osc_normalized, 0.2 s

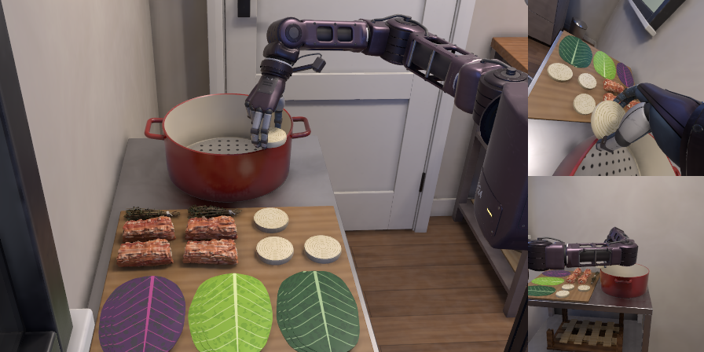R 480 -263 169, -1 0 -100, 40 92 0, 65, tips 13 0 105, 20 77 105, 5 78 105, -8 35 47, -18 34 43. Base. Camera 449 800 763, 3 -84 -55, -100 -5 2

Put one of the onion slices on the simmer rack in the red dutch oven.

[0.217, -0.153, 0.054, 0.000, 0.000, 0.000, -0.25, 0.000, 0.000, 0.000, 0.000, 0.000, 0.000, 0.000, 0.000, 0.000, 0.000, 0.000, 0.000, 0.000, 0.000, 0.000, 0.000, 0.000, 0.000]
